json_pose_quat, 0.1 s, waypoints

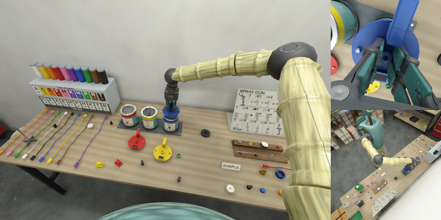R 823 -42 188, 0 0 -100, -16 -99 0, 18. Base. Camera 133 -1 817, 73 0 -68, -1 -100 0
{"arm": {"position": [0.823, -0.042, 0.188], "rotation": [0.001, -0.997, 0.083, 0.001], "gripper": 0.018}, "base": [0.000, 0.000, 0.000]}

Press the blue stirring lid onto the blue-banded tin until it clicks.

{"arm": {"position": [0.822, -0.042, 0.175], "rotation": [0.003, -0.997, 0.078, 0.003], "gripper": 0.000}}
